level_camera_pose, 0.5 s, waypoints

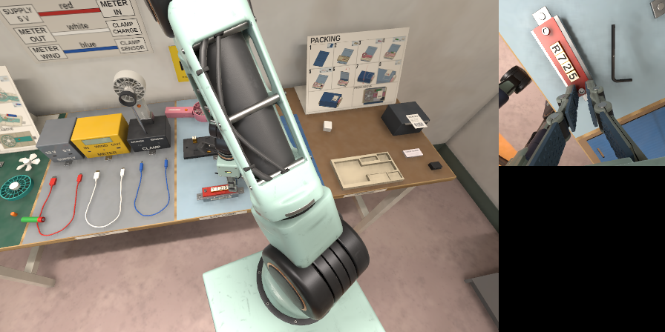R -53 698 397, 0 100 1, 7 -1 100, 15. Base. Camera 754, 0 83 56, 100 0 0
R487674349500600501507499600015 B500500500

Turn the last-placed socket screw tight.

R488675350500600501437499577015
